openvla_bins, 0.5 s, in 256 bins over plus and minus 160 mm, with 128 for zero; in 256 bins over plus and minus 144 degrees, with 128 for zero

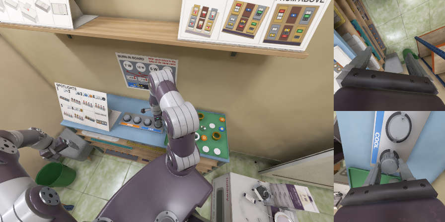R -68 76 875, 1 61 79, -22 -77 59, 49. L -569 244 670, 0 61 80, -74 53 -41, 94. Base. Head -42 53. Camera 812, 0 -60 -80

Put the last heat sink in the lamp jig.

128 132 133 128 128 128 110 128 128 128 128 128 128 255 128 128 128 128 128
